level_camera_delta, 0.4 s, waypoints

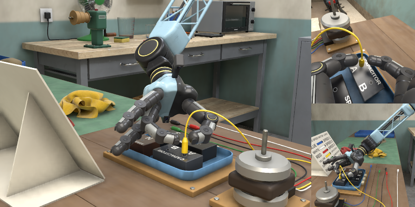R 58 256 712, 20 43 -88, -97 -4 -24, 17, tips 0 -22 158, 30 123 158, 0 19 160, -30 125 157. Base. Camera 333, 0 25 97, 100 -1 0

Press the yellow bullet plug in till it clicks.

R500500500500500500491t500505501i500502499m500495501r500499500 B500500500
